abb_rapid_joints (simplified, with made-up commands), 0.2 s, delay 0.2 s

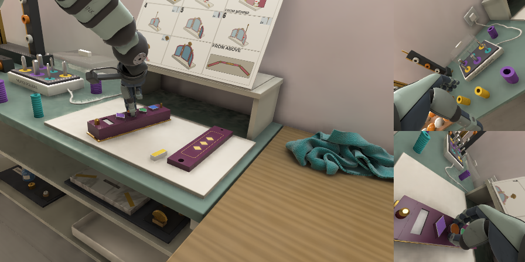R joints 155 37 1 104 5 -20 -65, 534 -313 818, 8 -9 -99, 81 59 2, 18, tips 13 24 104, 20 55 106, 5 55 105, -8 36 47. L joints 170 -16 -27 116 -32 -20 3, 485 241 932, 0 0 -100, -100 0 0, 81, tips 13 10 103, 18 -89 104, 3 -89 105, -11 -90 102. Torso joints 512. Base. Camera -48 -674 1096, 86 27 -43, 34 -94 9
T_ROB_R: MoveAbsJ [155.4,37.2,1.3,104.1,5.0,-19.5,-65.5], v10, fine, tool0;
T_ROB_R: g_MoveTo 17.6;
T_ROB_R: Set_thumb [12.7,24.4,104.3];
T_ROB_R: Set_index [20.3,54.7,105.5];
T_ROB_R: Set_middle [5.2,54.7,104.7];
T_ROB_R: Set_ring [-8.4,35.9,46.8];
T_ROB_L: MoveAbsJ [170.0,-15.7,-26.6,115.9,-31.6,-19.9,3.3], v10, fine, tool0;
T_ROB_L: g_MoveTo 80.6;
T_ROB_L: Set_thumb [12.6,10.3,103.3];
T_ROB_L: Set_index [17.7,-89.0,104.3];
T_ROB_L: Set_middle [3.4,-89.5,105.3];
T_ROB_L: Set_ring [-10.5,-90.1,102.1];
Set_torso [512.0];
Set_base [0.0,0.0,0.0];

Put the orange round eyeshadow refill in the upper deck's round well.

T_ROB_R: MoveAbsJ [152.6,39.4,2.7,98.9,3.8,-27.8,-62.8], v150, fine, tool0;
T_ROB_R: g_MoveTo 3.1;
T_ROB_R: Set_thumb [13.5,36.8,100.7];
T_ROB_R: Set_index [19.2,48.4,103.9];
T_ROB_R: Set_middle [5.1,49.8,102.9];
T_ROB_R: Set_ring [-8.4,35.9,46.7];
Set_base [0.1,0.1,0.0];
